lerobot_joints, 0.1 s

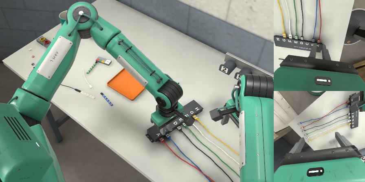R joints 116 20 -99 75 -66 97 -125, 645 -76 316, 0 0 -100, 0 100 0, 110. L joints 119 32 -125 109 109 -67 166, 542 148 114, 0 1 -100, -98 -19 0, 19. Torso joints 566. Camera 212 -392 1096, 24 59 -77, 90 -42 -4
{"right_j1.pos": 116.4, "right_j2.pos": 19.6, "right_j3.pos": -98.5, "right_j4.pos": 75.0, "right_j5.pos": -66.3, "right_j6.pos": 97.0, "right_j7.pos": -125.0, "right_grip.pos": 100, "left_j1.pos": 119.3, "left_j2.pos": 32.2, "left_j3.pos": -124.5, "left_j4.pos": 109.1, "left_j5.pos": 108.9, "left_j6.pos": -66.8, "left_j7.pos": 166.5, "left_grip.pos": 18, "t1.pos": 566.0}

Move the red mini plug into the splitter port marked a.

{"done": true}
